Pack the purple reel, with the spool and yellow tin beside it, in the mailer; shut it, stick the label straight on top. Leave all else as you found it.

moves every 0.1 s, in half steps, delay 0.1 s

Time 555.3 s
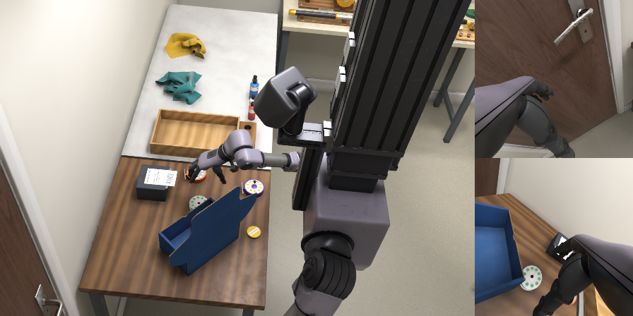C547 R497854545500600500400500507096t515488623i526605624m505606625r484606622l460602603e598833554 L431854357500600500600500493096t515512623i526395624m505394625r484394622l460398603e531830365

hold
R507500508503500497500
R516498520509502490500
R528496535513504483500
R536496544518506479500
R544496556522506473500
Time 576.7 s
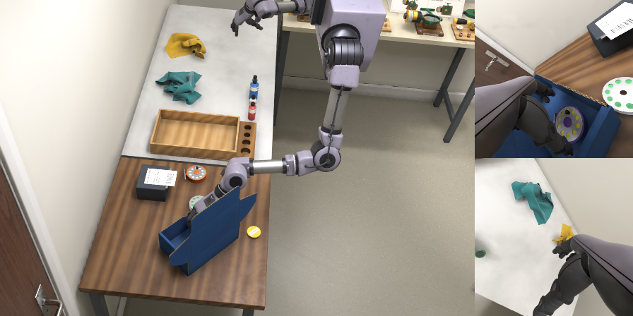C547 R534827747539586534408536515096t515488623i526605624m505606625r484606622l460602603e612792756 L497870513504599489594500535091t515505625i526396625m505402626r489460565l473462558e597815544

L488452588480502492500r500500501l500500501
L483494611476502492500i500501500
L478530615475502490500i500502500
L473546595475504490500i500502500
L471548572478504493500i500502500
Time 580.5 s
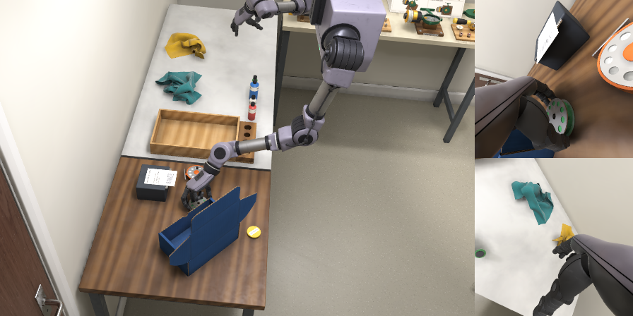C547 R534827747539586534408536515096t515488623i526605624m505606625r484606622l460602603e612792756 L489888544513591462595500531067t515494624i524412626m505412626r489460565l473462559e583821580

Lt502477498i499512500m500512499r500500497
Lr500500497l500500498
Lr500500497l500500498
Lm500512498r500500497l500500498
L500498500
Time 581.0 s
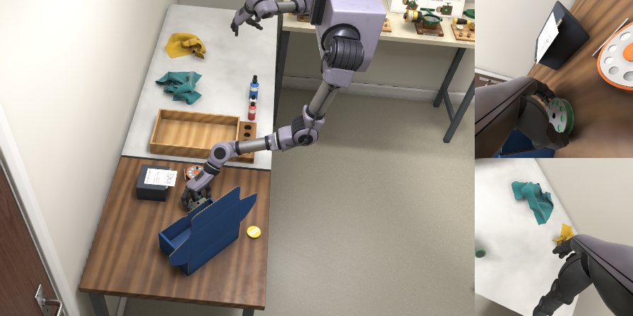C547 R534827747539586534408536515096t515488623i526605624m505606625r484606622l460602603e612792756 L489888544513591462595500531065t515492624i524412626m505412625r489460560l473462555e583821580

L499486498r500499497l500499498
L497472497
L490456491
L482442485r500499499l500499498
L469428475
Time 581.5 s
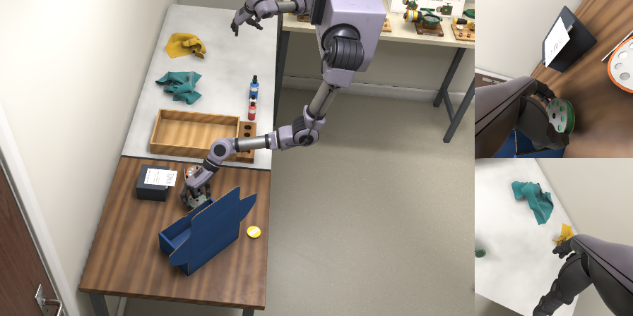C547 R534827747539586534408536515096t515488623i526605624m505606625r484606622l460602603e612792756 L488881543513592462595500531065t515492625i524412626m505412625r488459557l473461553e583821580

L463418463
L467412444
L479418425
L500446402
L518476387
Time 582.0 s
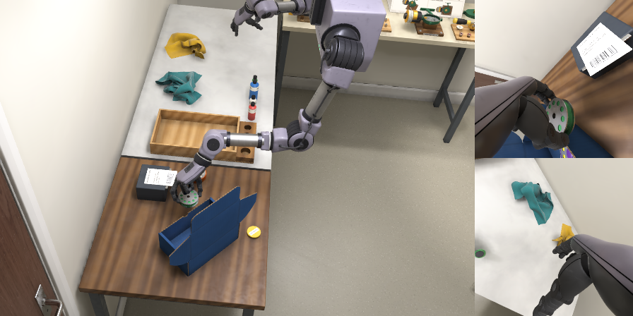C547 R534827747539586534408535515096t515488623i526605624m505606625r484606622l460602603e612792756 L481861529512592462595500531065t515492625i524412626m505412625r488458556l472461551e577819571

L530496378
L527502383
L524506393
L523506402
L518504423
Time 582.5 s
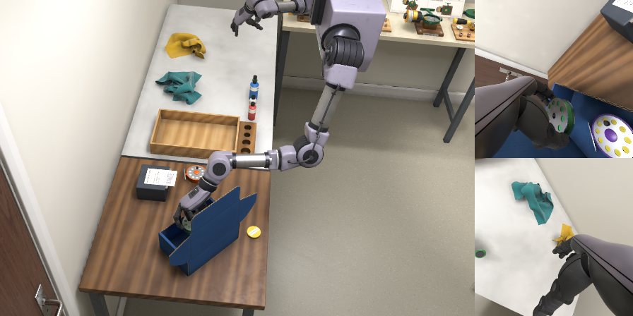C547 R534827747539586534408536515096t515488623i526605624m505606625r484606622l460602603e612792756 L487860499513592462595500531065t515492625i524412626m505412625r488458556l472461551e582814547

L513502442
L508502469
L504500488
L500500500
hold
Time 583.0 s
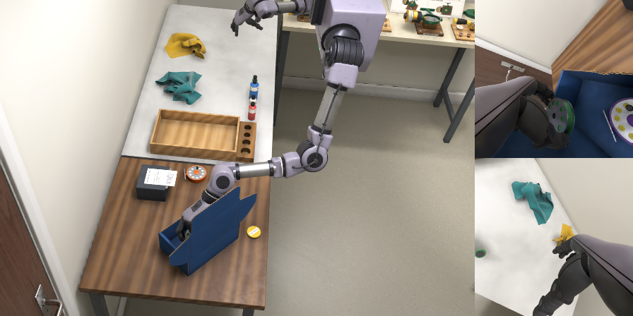C547 R534827747539586534408536515096t515488623i526605624m505606625r484606622l460602603e612792756 L490861489513592462595500531065t515492625i524412626m505412625r488458556l472461551e584810539

L498502501
L498518501
L498536501
L501554502
L500562500
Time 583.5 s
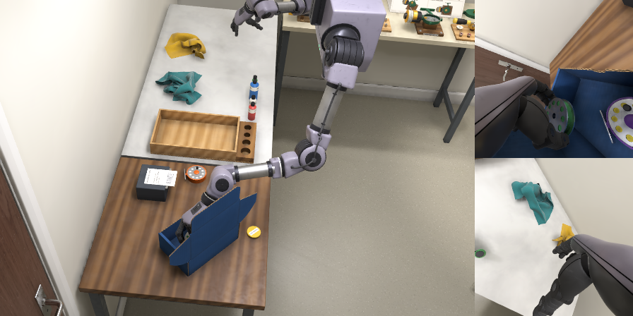C547 R534827747539586534408536515096t515488623i526605624m505606625r484606622l460602603e612792756 L490866489513591462595500531065t515492625i524412626m505412625r488458556l472461551e583811540

L500568500
L500566500
L501560502
L501550502
L500536500
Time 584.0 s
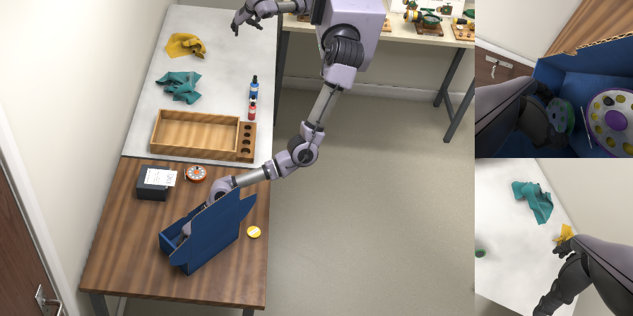C547 R534827747539586534408536515096t515488623i526605624m505606625r484606622l460602603e612792756 L490882489513591462595499531065t515492625i524412626m505412625r488458556l472461551e577812546

L499526498
L499514498
L500506500
Lt503477498r500499500l500499500
hold
Lt502483499i499509500m500509499
Lt500494500i500503500m500503500
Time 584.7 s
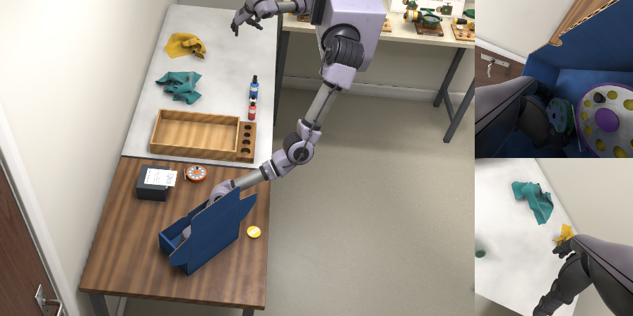C547 R534827747539586534408536515096t515488623i526605624m505606625r484606622l460602603e612792756 L490887489513591462595500531066t515493625i524412626m505412625r488457556l472460551e573811548

Lt499500500i500499500m500499500r500501500l500501500
Lt499500500
Lt500501500i500499500m500499500
Li500499500m500499500
Lt500502500i500497500m500497500
Lt500508500i501494500m500494500r500501503l500501502
Lr500501505l500501504
Lt500505500r500501505l500501506
Lt500501500i500500499r500501506l500501505
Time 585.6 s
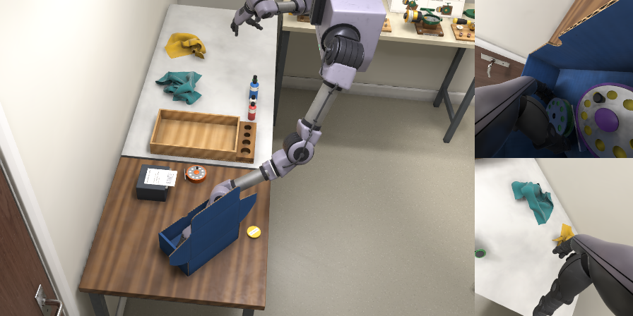C547 R534827747539586534408536515096t515488623i526605624m505606625r484606622l460602603e612792756 L490887489513591462595500531081t515501625i525405626m505405625r488459559l473462553e573811548

Li500501500r500501505l500501504
hold
Lr500500502
hold
L500496500
L500478500
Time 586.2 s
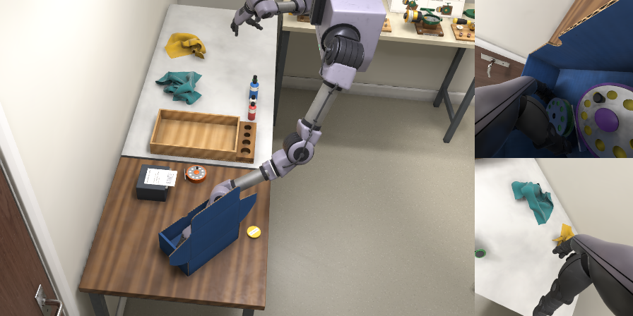C547 R534827747539586534408536515096t515488623i526605624m505606625r484606622l460602603e612792756 L490887489513591462595500531082t515502625i525405626m505405625r489460566l473463559e573811548

L500454500i500499500
L500428500
L500410504
L498414529502500499500
L498426558504498499500
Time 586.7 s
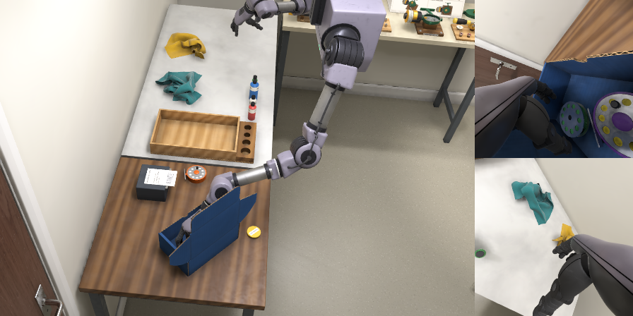C547 R534827747539586534408536515096t515488623i526605624m505606625r484606622l460602603e612792756 L490873489512591462595500531083t515502625i525405626m505405625r489460566l473463559e580812544

L503452595506496498500
L512468615508492499500
L528478622511490500500
L543482616513486500500
L563486607513482500500
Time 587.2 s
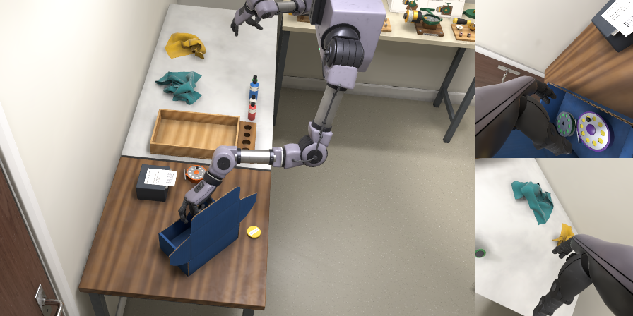C547 R534827748539586534408536515096t515488623i526605624m505606625r484606622l460602603e612792756 L492860513514593467594498535083t515502625i525405626m505405625r489460566l473463559e588817552

L580492594513480501500
L598500581514476503500
L612508565515474505500
L620516547515472505500
L624522531513472506500
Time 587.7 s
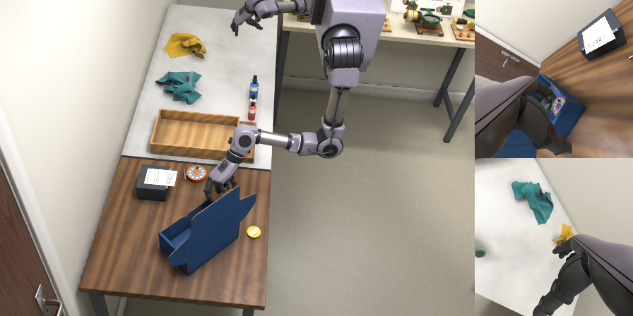C547 R534827748539586534408536515096t515488623i526605624m505606625r484606622l460602603e612792756 L513858536516597481586496551083t515502625i525404626m505405625r489460566l473463559e607822568

L624530514512470508500
L623538497512470510500
L617548472516470515500
L598554449518472521500
L553548419519472523500
